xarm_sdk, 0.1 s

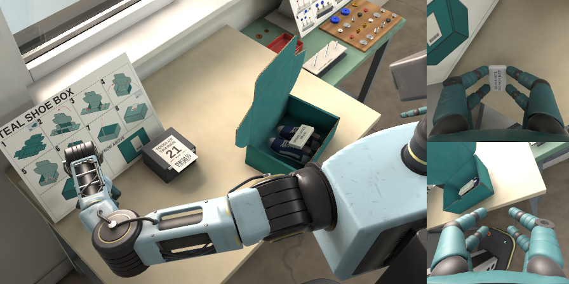R 362 -331 931, 47 57 -67, 33 -82 -47, 35, tips 19 -25 131, 19 25 131, -19 25 131, -19 -25 131. L 404 557 833, 0 0 -100, -34 -94 0, 26, tips 18 20 130, 19 -22 130, -19 -21 130, -19 21 130. Base. Camera -240 454 1866, 58 -19 -79, -30 -95 1
right.set_servo_cartesian([361.9, -330.7, 931.3, -145.0, -35.0, -0.2])
right.set_gripper_position(263)
right.move_thumb(18.6, -25.4, 131.0)
right.move_index(18.6, 25.4, 131.0)
right.move_middle(-18.6, 25.1, 131.1)
right.move_ring(-18.6, -24.9, 130.9)
left.set_servo_cartesian([404.1, 557.1, 832.5, 179.7, 0.2, -19.9])
left.set_gripper_position(196)
left.move_thumb(18.3, 20.3, 130.2)
left.move_index(18.6, -21.7, 130.2)
left.move_middle(-18.6, -20.8, 130.2)
left.move_ring(-18.6, 21.1, 130.2)
base.move(0.0, 0.0, 0.0)

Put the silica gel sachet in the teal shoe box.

right.set_servo_cartesian([362.0, -330.9, 931.2, -144.9, -35.0, -0.2])
right.set_gripper_position(267)
right.move_thumb(18.6, -25.1, 130.9)
right.move_index(18.6, 25.6, 130.9)
right.move_middle(-18.6, 25.2, 130.5)
right.move_ring(-18.6, -25.2, 131.0)
left.set_servo_cartesian([398.8, 497.8, 844.9, 178.4, 0.7, -23.0])
left.set_gripper_position(84)
left.move_thumb(18.3, 13.2, 128.1)
left.move_index(18.6, -9.4, 126.3)
left.move_middle(-18.6, -8.3, 126.2)
left.move_ring(-18.6, 8.2, 126.0)
base.move(0.0, -0.1, 0.0)
